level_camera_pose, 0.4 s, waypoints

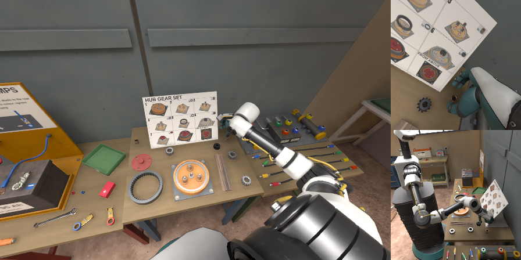R 176 562 538, -3 100 -3, -20 2 98, 41, tips 15 18 124, 24 75 126, 6 75 126, -10 40 66, -21 39 60. Base. Camera 648, 3 72 69, 100 -4 0
R544641385497600497480502598041t500500500i500500500m500500500r500500500l500500500 B500500500

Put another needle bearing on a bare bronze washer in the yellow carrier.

R551647390500600499490501599042i500500499
